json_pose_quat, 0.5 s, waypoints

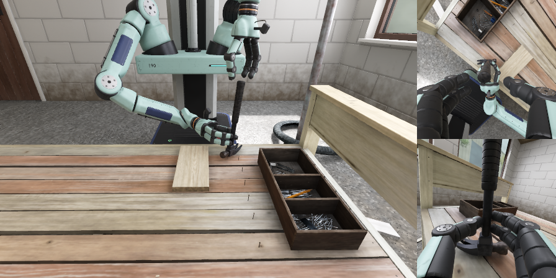R 455 170 430, 69 72 -1, 72 -68 14, 13, tips 0 -18 176, 15 17 177, -15 17 177. L 438 194 680, 6 -6 -100, 71 -70 8, 69, tips 0 47 175, 15 -45 177, -15 -45 177. Camera 1191 71 823, -88 1 -48, 1 100 0
{"right": {"position": [0.455, 0.170, 0.430], "rotation": [0.229, -0.633, -0.327, -0.664], "gripper": 0.013, "thumb": [0.000, -0.018, 0.176], "index": [0.015, 0.017, 0.177], "middle": [-0.015, 0.017, 0.177]}, "left": {"position": [0.438, 0.194, 0.680], "rotation": [0.038, 0.922, 0.385, 0.015], "gripper": 0.069, "thumb": [0.000, 0.047, 0.175], "index": [0.015, -0.045, 0.177], "middle": [-0.015, -0.045, 0.177]}}

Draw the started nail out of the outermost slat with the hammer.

{"right": {"position": [0.448, 0.178, 0.431], "rotation": [0.249, -0.642, -0.308, -0.657], "gripper": 0.000, "thumb": [0.000, 0.004, 0.166], "index": [0.015, 0.002, 0.171], "middle": [-0.015, 0.002, 0.171]}, "left": {"position": [0.442, 0.188, 0.639], "rotation": [0.043, 0.922, 0.385, 0.017]}}
